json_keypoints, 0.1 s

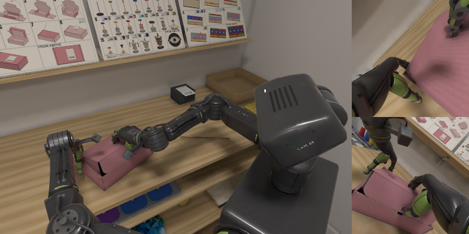R 580 -9 866, 43 -1 -90, 90 -5 43, 61, tips 14 7 124, 24 83 125, 6 84 125, -10 41 63, -21 40 57. L 691 118 815, 1 -1 -100, -84 54 -1, 95, tips 15 8 124, 23 -102 126, 6 -101 126, -10 -40 66, -21 -39 60. Base. Camera 27 387 1466, 49 -66 -57, -79 -61 2
{"right": {"points": [528.0, -7.7, 974.0, 543.1, -6.7, 848.1, 616.5, -10.3, 883.3], "thumb": [14.1, 7.2, 124.2], "index": [24.1, 83.2, 125.2], "middle": [6.2, 84.0, 125.3], "ring": [-9.7, 40.7, 63.1], "little": [-21.1, 39.6, 57.0]}, "left": {"points": [690.7, 118.7, 935.0, 643.0, 148.5, 814.4, 739.9, 86.8, 815.5], "thumb": [14.9, 8.3, 124.1], "index": [23.1, -101.6, 125.7], "middle": [6.1, -101.4, 125.6], "ring": [-9.6, -39.7, 66.2], "little": [-21.0, -38.6, 59.6]}, "base": [0.0, 0.0, 0.000]}

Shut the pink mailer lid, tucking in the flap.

{"right": {"points": [527.0, -8.1, 966.0, 548.4, -7.6, 843.3, 608.7, -10.6, 872.0], "thumb": [14.3, 9.6, 124.3], "index": [24.0, 81.8, 125.3], "middle": [6.1, 81.4, 125.3], "ring": [-9.8, 40.8, 63.2], "little": [-20.6, 39.6, 57.3]}, "left": {"points": [690.4, 119.0, 933.5, 643.3, 148.5, 813.1, 738.4, 87.7, 813.9], "thumb": [15.0, 7.8, 123.9], "index": [23.2, -98.5, 126.7], "middle": [6.1, -101.6, 125.6], "ring": [-9.7, -39.8, 66.2], "little": [-20.8, -38.6, 59.7]}, "base": [0.1, 0.0, 0.000]}
